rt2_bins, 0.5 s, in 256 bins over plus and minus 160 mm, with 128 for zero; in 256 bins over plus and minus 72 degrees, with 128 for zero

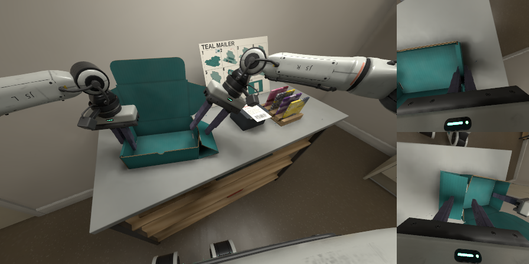R 490 -83 80, 0 54 -84, 0 84 54, 56. L 492 180 29, 1 0 -100, 0 100 0, 9. Base. Head -10 46. Camera 149 -14 420, 69 -12 -72, -17 -98 0

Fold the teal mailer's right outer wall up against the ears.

0 128 150 126 127 128 128 144 128 128 128 128 128 128 254 128 128 128 128 128
